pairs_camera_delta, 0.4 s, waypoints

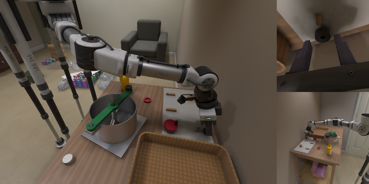R 276 140 514, 33 82 48, 30 -57 77, 42. Base. Camera 463, 0 -81 -59

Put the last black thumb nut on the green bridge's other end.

position x=+1 y=+16 z=+14
